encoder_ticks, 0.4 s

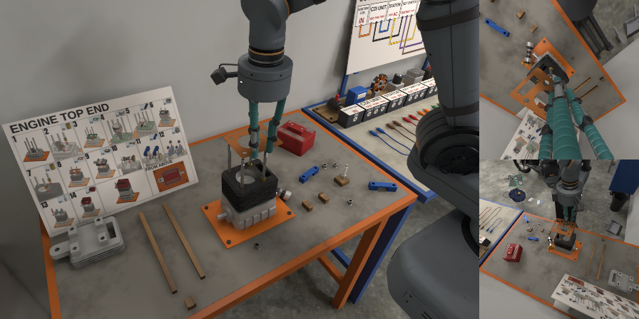R joints 0 -41 18 99 -21 75 110, 477 224 263, 0 0 -100, -100 0 0, 29. Torso joints 789. Base. Camera 34 542 684, 65 -39 -65, -50 -87 2
2046,1586,2247,3172,1806,2906,3294,29,789,0,0,2048

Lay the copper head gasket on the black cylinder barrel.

2039,1579,2247,3183,1817,2891,3312,0,789,0,0,2048
